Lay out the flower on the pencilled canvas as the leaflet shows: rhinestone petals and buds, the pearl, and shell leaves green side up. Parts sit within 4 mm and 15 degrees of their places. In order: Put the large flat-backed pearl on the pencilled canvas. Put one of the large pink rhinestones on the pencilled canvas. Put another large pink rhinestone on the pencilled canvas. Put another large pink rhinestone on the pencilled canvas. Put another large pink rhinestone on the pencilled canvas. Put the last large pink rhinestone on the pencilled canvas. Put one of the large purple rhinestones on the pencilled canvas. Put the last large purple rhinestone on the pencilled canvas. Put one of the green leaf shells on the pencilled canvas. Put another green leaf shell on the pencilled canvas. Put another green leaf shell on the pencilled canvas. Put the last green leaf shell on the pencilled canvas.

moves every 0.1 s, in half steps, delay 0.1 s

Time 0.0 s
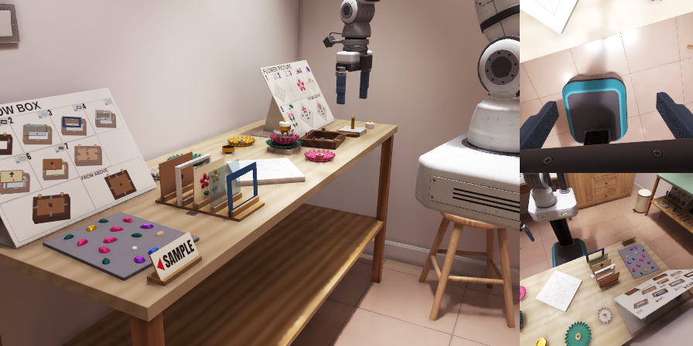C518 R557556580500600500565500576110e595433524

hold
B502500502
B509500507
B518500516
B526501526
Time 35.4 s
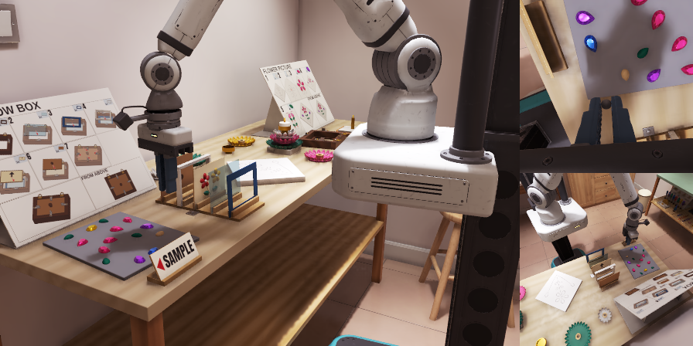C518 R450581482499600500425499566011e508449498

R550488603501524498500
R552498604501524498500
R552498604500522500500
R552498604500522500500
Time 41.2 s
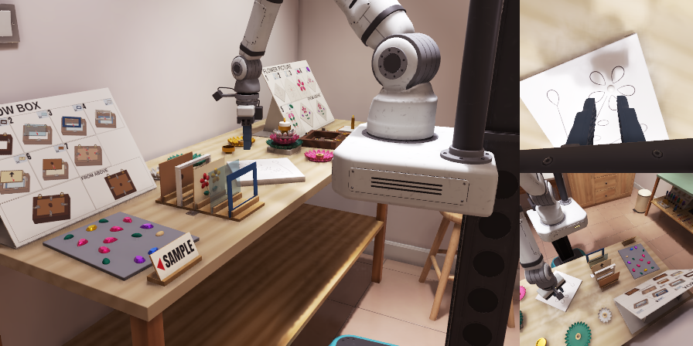C518 R482587594500600500513500599023e521451560

R439452414500520500500
R434476405498520499500
R432490404498518499500
R432498401500518500500
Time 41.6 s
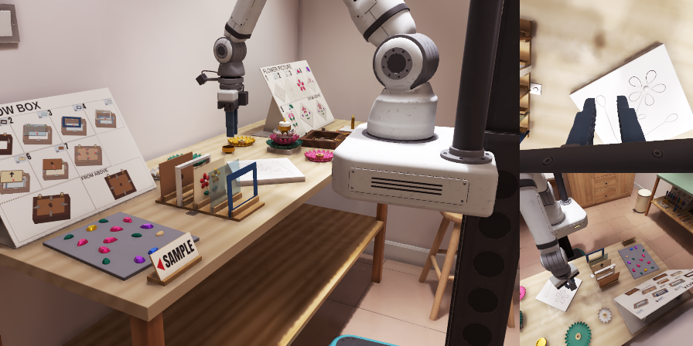C518 R471580579501600500525500597023e517447547

R431500403500520500500
R432500401499520502500
R432500401499520502500
R432500401499518502500
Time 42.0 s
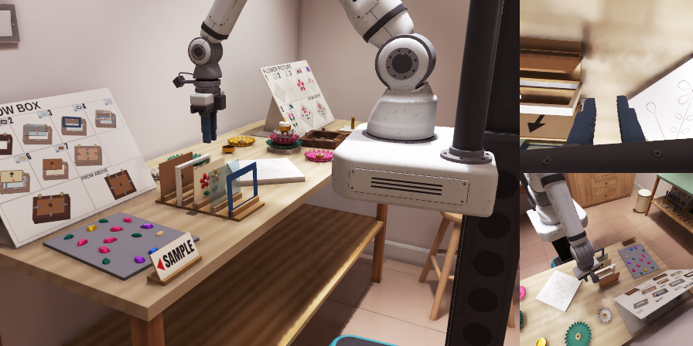C518 R457580559500600501537499593023e510449537

R430500400500520500500
R431500403500520500500
R432500401499520502500
R432500401497518500500
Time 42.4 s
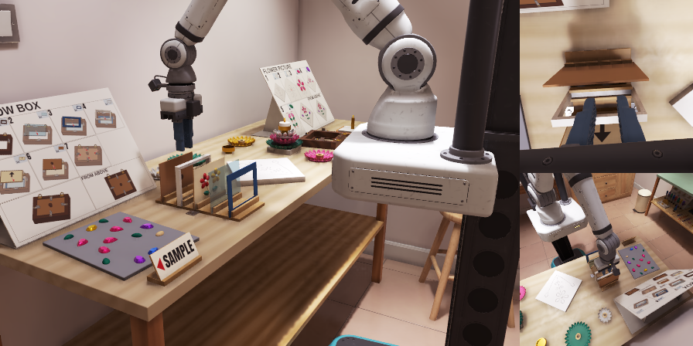C518 R443580539501600501550499587023e503453526

R432502401497518500500
R431506403500520500500
R432514404500520500500
R436534409499520502500
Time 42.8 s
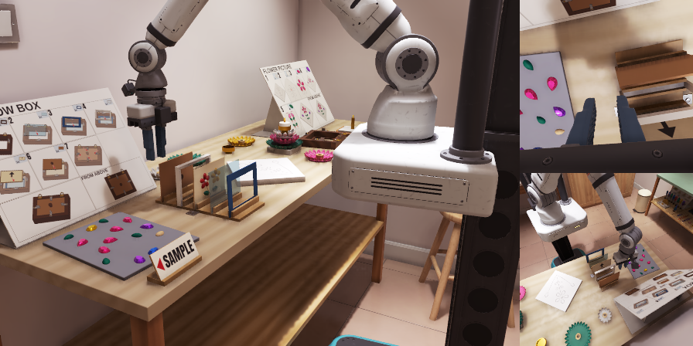C518 R427581517501600501563499578023e495460516

R443556419499518502500
R459576439499520502500
R473584460500518500500
R489574482499516502500
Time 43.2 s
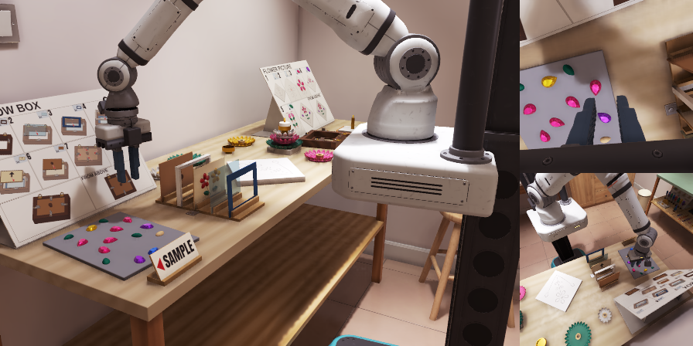C518 R419592505501600500571499570023e486473508

R495556494499512502500
R500530500499508502500
hold
hold
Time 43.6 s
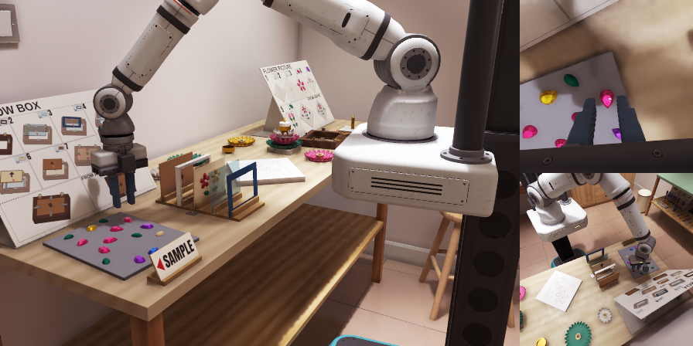C518 R418602503500600500576500565023e483479508

hold
R500498500
hold
R500502500
R501518498
R501534498
